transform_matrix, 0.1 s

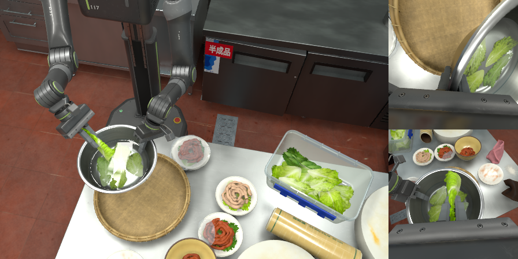R 666 101 1141, 23 62 -76, 94 -35 0, 7. L 562 211 962, 33 -28 -90, 69 -58 43, 12. Camera 1206 508 2127, -55 -9 -83, -19 98 2
right matrix: 0.263 0.938 0.226 0.666 0.708 -0.347 0.615 0.101 0.655 -0.002 -0.755 1.141; gripper: 0.007
left matrix: 0.641 0.693 0.330 0.562 0.768 -0.578 -0.276 0.211 0.000 0.430 -0.903 0.962; gripper: 0.012

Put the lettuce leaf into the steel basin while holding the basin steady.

right matrix: 0.262 0.938 0.227 0.665 0.708 -0.347 0.615 0.098 0.655 0.000 -0.755 1.129; gripper: 0.008
left matrix: 0.644 0.672 0.367 0.567 0.765 -0.564 -0.310 0.192 -0.001 0.480 -0.877 0.967; gripper: 0.000
